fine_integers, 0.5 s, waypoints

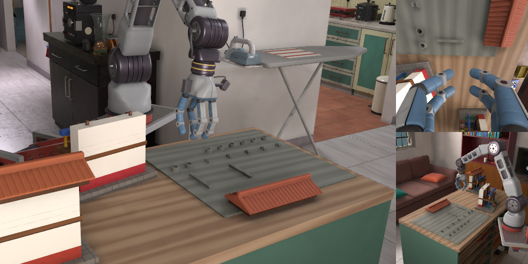R 717 -362 183, -5 -11 -99, 89 -45 0, 28, tips 19 -22 147, 18 22 147, -18 22 147, -18 -22 147. Base. Camera 1217 -1428 603, -39 86 -34, 90 43 5
71720,-36186,18323,26188,16080,-1529,2789,1869,-2198,14658,1842,2191,14695,-1842,2180,14654,-1842,-2185,14672,0,0,0

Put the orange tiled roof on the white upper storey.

88749,-29039,12694,27315,15255,-252,2804,1871,-2207,14656,1842,2202,14690,-1842,2118,14669,-1842,-2121,14669,-6,-4,2
